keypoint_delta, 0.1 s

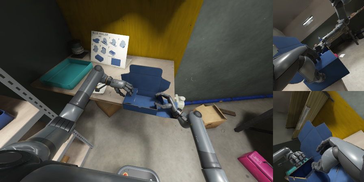R 134 526 396, -98 7 21, 16 -42 89, 38, tips 20 22 123, 26 76 124, 6 77 125, -15 79 121. L -66 530 445, 49 86 -11, -84 50 19, 47, tips 17 -15 124, 27 -80 125, 6 -78 124, -15 -79 121. Base. Head 8 48. Camera 1458, 0 74 67, 100 0 0

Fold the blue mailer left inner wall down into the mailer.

R501506500499500496500497504t498495501i500500500m500500500r500499500 L521506496457509509474526505t500500500i500501500m500498501r500500500 B500500500
